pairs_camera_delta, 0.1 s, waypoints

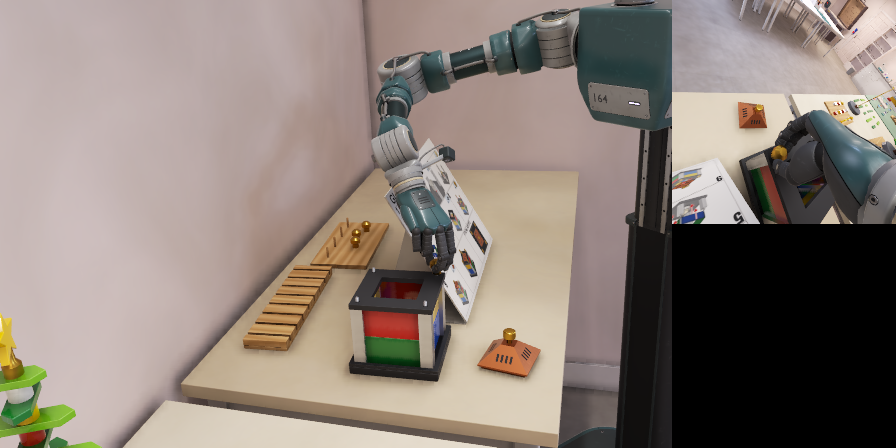R 183 70 1295, 9 93 36, 41 30 -86, 16, tips 14 30 124, 24 62 125, 6 61 125, -10 42 57, -22 41 52. Base. Camera 714, -9 -93 -36

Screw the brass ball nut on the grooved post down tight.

position x=+2 y=-1 z=+2 rotation rx=+2.5 ry=+25.3 rz=+9.8 grip=-14 thumb thumb_x=+5 thumb_y=+20 thumb_z=-6 index index_x=-3 index_y=-11 index_z=-4 middle middle_x=+0 middle_y=-10 middle_z=-4 ring ring_x=+0 ring_y=+0 ring_z=+0 little little_x=+1 little_y=-1 little_z=+0 | base forward=+1 left=+0 turn_left=+0.0
